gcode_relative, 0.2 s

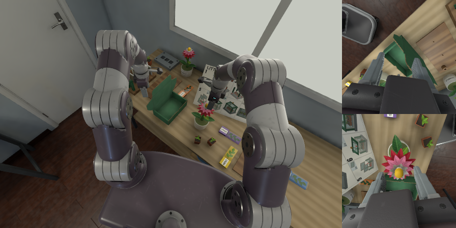R 519 -59 1105, 1 0 -100, -100 9 -1, 60. L 490 308 1116, -1 -1 -100, 97 26 -1, 60. Base. Camera 9 21 1798, 48 14 -87, 28 -96 0

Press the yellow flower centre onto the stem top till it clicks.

T1 G91 G1 X-13.0 Y-47.4 Z13.2
T2 G91 G1 X-0.4 Y-0.2 Z0.2
